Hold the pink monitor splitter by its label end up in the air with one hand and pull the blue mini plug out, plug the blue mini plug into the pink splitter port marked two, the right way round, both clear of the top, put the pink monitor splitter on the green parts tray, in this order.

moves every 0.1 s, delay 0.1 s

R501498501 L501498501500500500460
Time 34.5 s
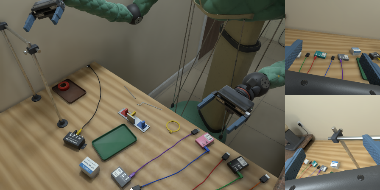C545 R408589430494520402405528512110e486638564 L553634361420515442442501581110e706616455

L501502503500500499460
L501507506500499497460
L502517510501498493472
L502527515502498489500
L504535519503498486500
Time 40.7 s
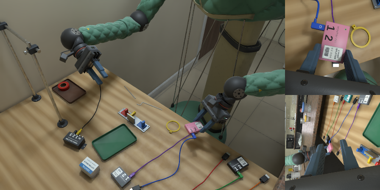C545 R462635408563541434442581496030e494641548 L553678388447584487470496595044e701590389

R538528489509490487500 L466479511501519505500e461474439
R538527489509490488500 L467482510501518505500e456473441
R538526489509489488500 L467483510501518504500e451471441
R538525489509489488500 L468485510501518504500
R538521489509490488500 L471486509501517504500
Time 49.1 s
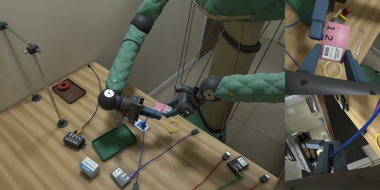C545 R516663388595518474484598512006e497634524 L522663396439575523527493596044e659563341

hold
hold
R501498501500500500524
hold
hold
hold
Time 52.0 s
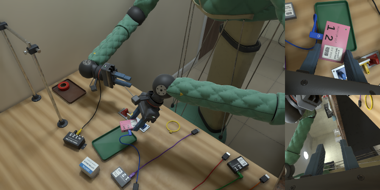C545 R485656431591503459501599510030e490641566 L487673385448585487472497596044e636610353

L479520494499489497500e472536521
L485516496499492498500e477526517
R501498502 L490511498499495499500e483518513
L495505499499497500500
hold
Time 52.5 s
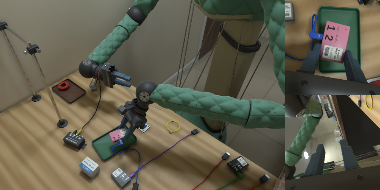C545 R485656431591503459501599510030e490641567 L477683382455587479457500590044e625626362

hold
hold
hold
hold
hold
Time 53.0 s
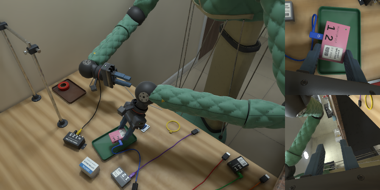C545 R485656431591503459501599510030e490641567 L477683382455586478457500590044e624628363

L501497500
hold
hold
hold
hold
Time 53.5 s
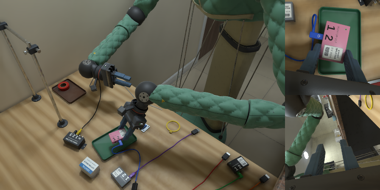C545 R485656431591503459501599510030e490641567 L477683381455586478457500590044e624627363

hold
hold
hold
L499501504
L498505507
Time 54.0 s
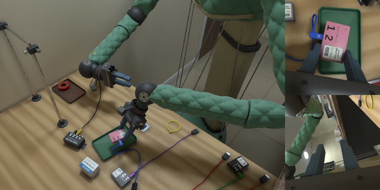C545 R485656431591503459501599510030e490641567 L477683381455586478457500590044e624627363

L496511510500500499500
L495514512500499499500
L495515512
L497514509e492513512
L499512505
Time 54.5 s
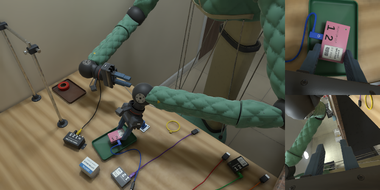C545 R485656431591503459501599510030e490641567 L474691386456587478456500590044e621632367

L500511503
L501507501
L501504501
hold
L500499501
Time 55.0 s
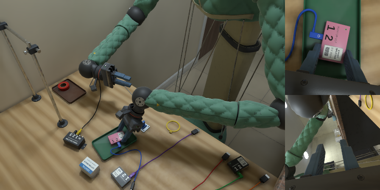C545 R485656431591503459501599510030e490641567 L474696387456587478456500590044e621635370

hold
hold
hold
hold
L501499501500500500514
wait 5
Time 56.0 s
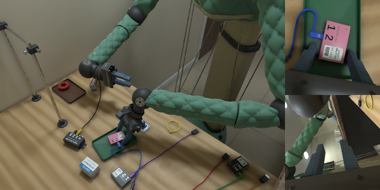C545 R485656431591503459501599510030e490641567 L474696387456587478456500590058e621635370

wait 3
L501497501
L501494501
L501488501
L502480502e497497496
L505471503e499494493
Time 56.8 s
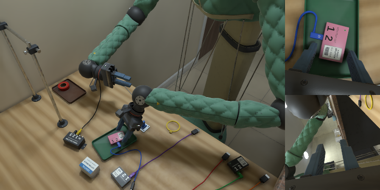C545 R485656431591503459501599510030e490641567 L474693387455587478456500590058e621634369

L509464505e501491490
L511461506e502489489
L511466507e502491491
L509476505e500494494
L506486503
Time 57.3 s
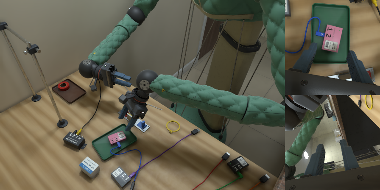C545 R485656431591503459501599510030e490641567 L479675390455587478456500590058e623629364

L502493502
hold
hold
hold
hold
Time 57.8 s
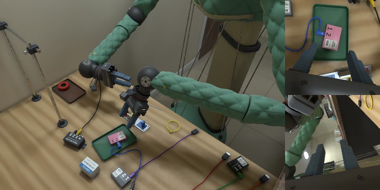C545 R485656431591503459501599510030e490641567 L479673390456587478456500590058e624628363

R501499501
hold
hold
hold
hold
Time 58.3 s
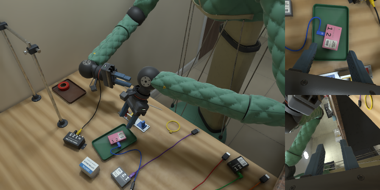C545 R485656431591503459501599510030e490641567 L479673390456587478456500590058e624628363

done
